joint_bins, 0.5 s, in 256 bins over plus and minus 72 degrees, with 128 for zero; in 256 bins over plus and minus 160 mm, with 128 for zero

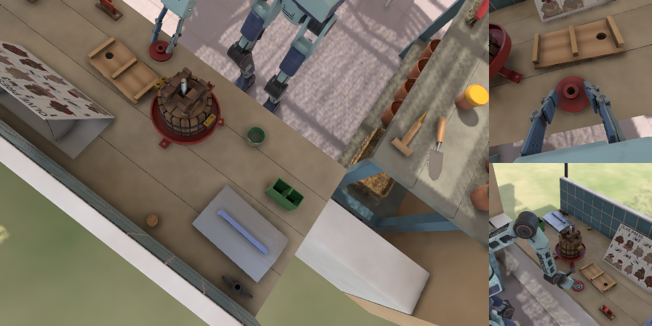R joints 41 51 3 120 128 34 9, 522 -219 42, 66 8 -75, 11 -99 0, 58. Torso joints 394. Base. Camera 944 368 1019, -29 -6 -96, -67 73 16

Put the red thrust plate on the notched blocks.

127 131 128 125 130 128 127 107 128 128 128 128
